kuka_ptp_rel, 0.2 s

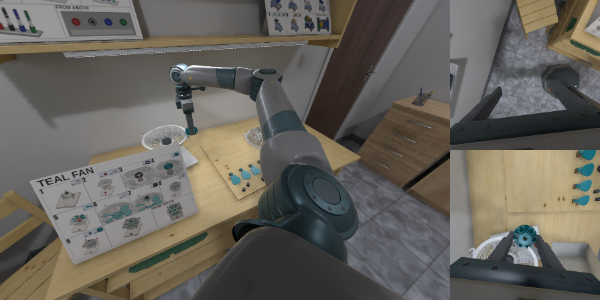R joints 105 62 -103 83 -83 92 147, 618 -517 190, -2 -1 -100, -80 59 1, 60. L joints 14 116 5 110 121 -98 21, 378 532 386, 0 0 -100, 0 -100 0, 128. Torso joints 672. Base. Head -56 40. Camera 102 -70 606, 43 -63 -64, -83 -56 0

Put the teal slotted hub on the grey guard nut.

R: PTP_REL {A1 -1.22, A2 -7.13, A3 0.85, A4 -7.85, A5 0.63, A6 0.11, A7 1.46}
R: GRIP(50.2)
L: PTP_REL {A1 0.12, A2 -0.03, A3 -0.05, A4 0.04, A5 0.00, A6 -0.04, A7 0.02}
